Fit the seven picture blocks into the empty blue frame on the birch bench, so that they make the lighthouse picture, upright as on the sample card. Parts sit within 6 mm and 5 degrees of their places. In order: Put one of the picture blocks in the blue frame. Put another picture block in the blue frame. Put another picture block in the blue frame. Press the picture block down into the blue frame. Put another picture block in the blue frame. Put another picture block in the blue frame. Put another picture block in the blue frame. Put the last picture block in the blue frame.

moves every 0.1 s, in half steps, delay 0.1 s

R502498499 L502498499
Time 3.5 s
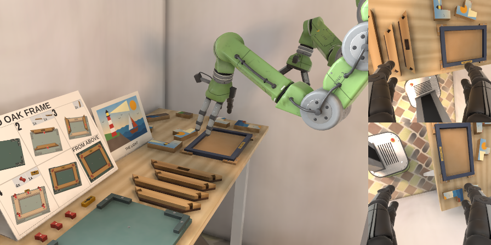C520 R609586581470595493419479555126t518426647i518574647m482574647r482426647e636543511 L530592511492595531553477582126t518574647i518426647m482426647r482574647e590560444

R496500506500494500500
R490502517500484500500
R479506537497468499500
R466510558496452500500
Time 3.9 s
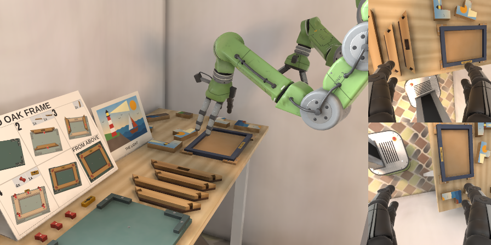C520 R608586583471595490415479548126t518426647i518574647m482574647r482426647e636543514 L530592510492595531553477582126t518574647i518426647m482426647r482574647e590560445

R455512572495438498500 L502500499
R448514577497430497500
R447512573497424497500
R445512565497424497500
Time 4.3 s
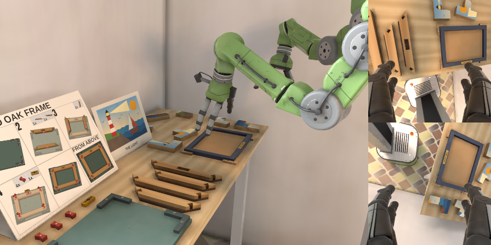C520 R598589598481595474402482506126t518426647i518574647m482574647r482426647e632539537 L530592511492595531553477582126t518574647i518426647m482426647r482574647e590560444

R447512554498424496500
R447514545500424496500
R447514538500424496500
R446514532502422495500
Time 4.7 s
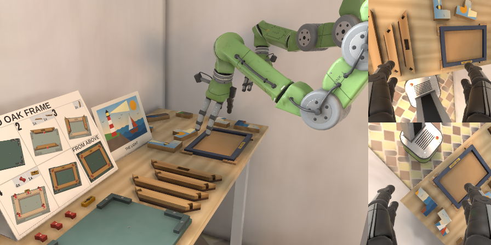C520 R587593609502594466413485453126t518426647i518574647m482574647r482426647e620531559 L530592511492595531553477582126t518574647i518426647m482426647r482574647e591560444

R447514528502422495500
R445516524502422495500
R444516522505424496500
R444516516505424496500e440498507 Le500500500
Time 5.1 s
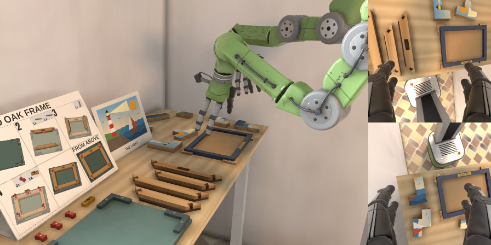C520 R574596617526593474457487411126t518426647i518574647m482574647r482426647e602523570 L530592511492595531553477582126t518574647i518426647m482426647r482574647e591560444

R444514507505422496500e448512490 Le498498501
R445514493507422497500
R446516482507422497500
R448516475507422497500
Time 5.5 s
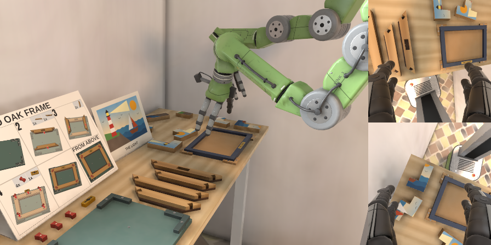C520 R564599618537593493505490401126t518426647i518574647m482574647r482426647e594525568 L530592511492595531553477582126t518574647i518426647m482426647r482574647e591560444

R444514472508424499500
R445516469506424499500
R445516463506422499500
R446516456506422499500
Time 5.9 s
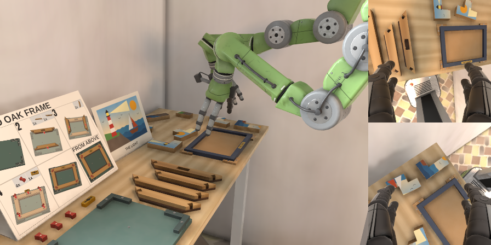C520 R551603612535591521563494423126t518426647i518574647m482574647r482426647e591530555 L530592511492595531553477582126t518574647i518426647m482426647r482574647e591560444

R446516447507424501500
R447516438507424501500
R448514426508424503500
R449514418506422504500
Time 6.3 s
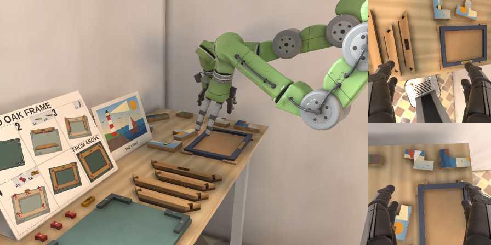C520 R540606602520590539592496461126t518426647i518574647m482574647r482426647e595535545 L530592511492595531553477582126t518574647i518426647m482426647r482574647e591560444

R454514413506426504500
R458514414504432505500
R468512427502446506500
R479508446502464504500
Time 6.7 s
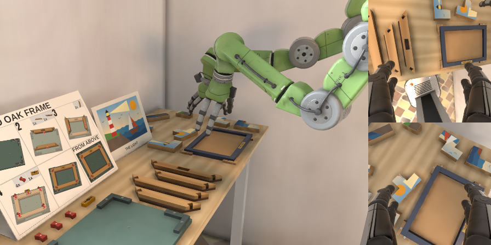C520 R529609585495589546599499512126t518426647i518574647m482574647r482426647e604541534 L531592510492595531553477582126t518574647i518426647m482426647r482574647e591560444

R487504471501480502500
R494502487
hold
hold
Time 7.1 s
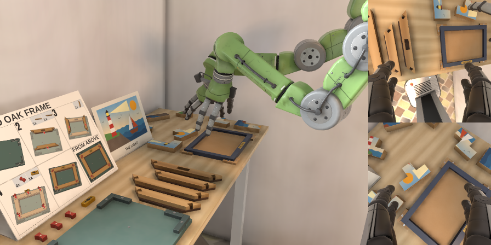C520 R526610579488588546597500525126t518426647i518574647m482574647r482426647e607542531 L530592511492595531553477582126t518574647i518426647m482426647r482574647e591560444

hold
hold
R504498498
R504496498
R504496498
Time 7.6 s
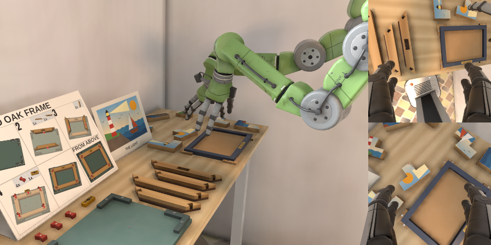C520 R527610579488588546597500525126t518426647i518574647m482574647r482426647e608542531 L530592511492595531553477582126t518574647i518426647m482426647r482574647e591560444

hold
hold
hold
B502497498
B508488494
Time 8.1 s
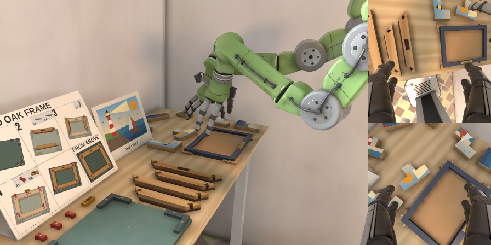C520 R527610580488588546597500525126t518426647i518574647m482574647r482426647e608542532 L530592511492595532553477582126t518574647i518426647m482426647r482574647e590560445

B515476488
B522465483
B528456478
B532450475
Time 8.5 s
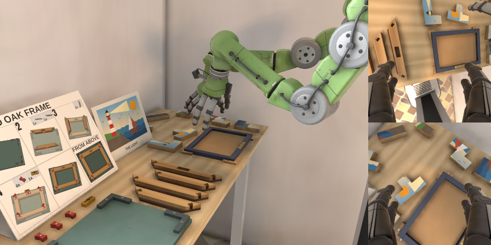C520 R527609595490588547598500521126t518426647i518574647m482574647r482426647e607542542 L529592526493594532556477580126t518574647i518426647m482426647r482574647e587560456

B534446474
B534446474
B532449475
B528455477
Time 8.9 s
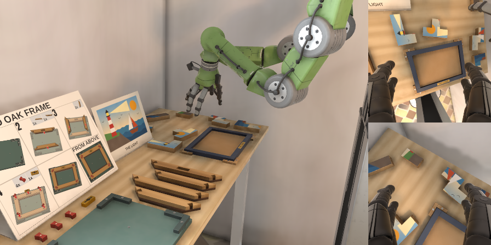C520 R530611634494588546599500513126t518426647i518574647m482574647r482426647e605542576 L525592566496595532562477575126t518574647i518426647m482426647r482574647e577560492

B523464481
B517474486
B510486493
hold
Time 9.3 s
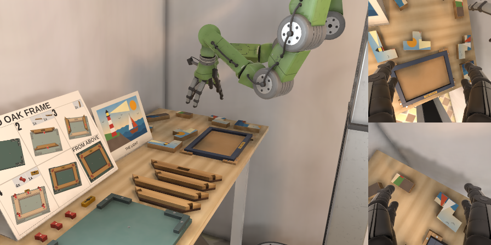C520 R533611652496589546600500508126t518426647i518574647m482574647r482426647e605542590 L525592584497595532566478572126t518574647i518426647m482426647r482574647e574560507

hold
hold
hold
hold
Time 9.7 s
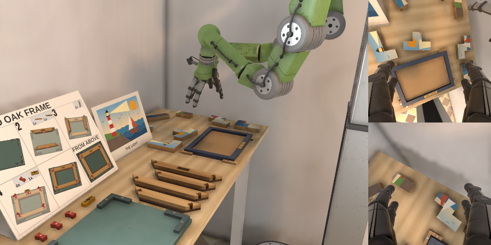C520 R533609650496588547600500509126t518426647i518574647m482574647r482426647e605542590 L525592582497594533565477572126t518574647i518426647m482426647r482574647e574560507

hold
hold
hold
hold
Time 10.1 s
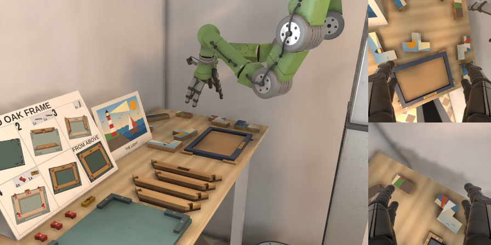C520 R533610652496588547600500509126t518426647i518574647m482574647r482426647e605542591 L525592583497595532565477572126t518574647i518426647m482426647r482574647e573560508

hold
hold
hold
hold
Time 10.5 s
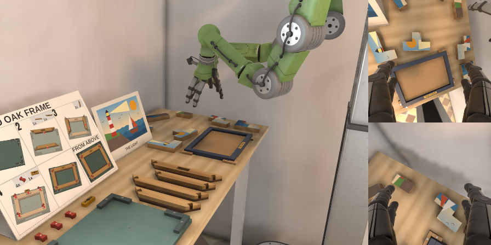C520 R533610651496588547600500509126t518426647i518574647m482574647r482426647e605542591 L525592583497595532566477572126t518574647i518426647m482426647r482574647e574560508

hold
hold
hold
hold
hold
